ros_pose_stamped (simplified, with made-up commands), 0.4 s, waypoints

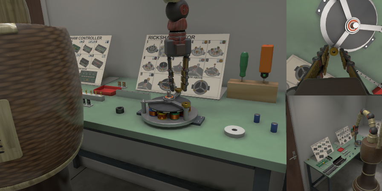R 235 -525 96, 0 0 -100, -1 100 0, 33. Base. Camera -624 -291 361, 94 -10 -32, -13 -99 -5
pose: {position: {x: 0.2347, y: -0.5254, z: 0.0962}, orientation: {x: 0.006, y: -1.000, z: 0.001, w: 0.002}}
gripper: {position: 0.0332}
base: {forward: 0.0000, left: 0.0000, turn_left: 0.000}

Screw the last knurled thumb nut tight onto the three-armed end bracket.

pose: {position: {x: 0.2343, y: -0.5250, z: 0.1304}, orientation: {x: 0.006, y: -1.000, z: 0.001, w: 0.002}}
base: {forward: -0.0001, left: -0.0002, turn_left: 0.000}
